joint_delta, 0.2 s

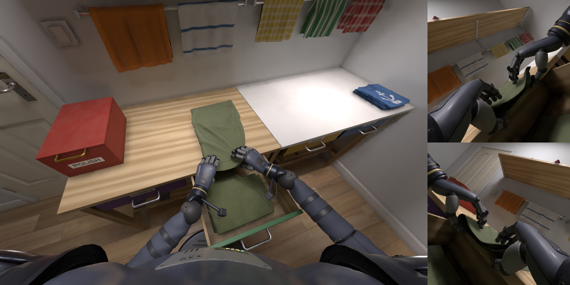R joints -3 38 -25 104 124 -24 -94, 467 -104 156, 45 59 -67, 40 53 75, 35, tips 16 25 123, 21 73 125, 4 77 125, -13 75 122, -28 77 109. L joints -14 13 -40 113 -67 -25 67, 434 -6 152, 70 -23 -68, -64 22 -73, 42, tips 15 -20 124, 21 -76 125, 4 -78 125, -12 -77 122, -28 -79 109. Torso joints 679. Base. Head 0 52. Camera 125 0 728, 62 0 -79, 0 -100 0

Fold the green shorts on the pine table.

R498502502502501500501503t499498501i500500500m500497500r500497500l500497500 L497502500504500499499477t502477494i499512498m500507498r500504500l500504500 B500500500
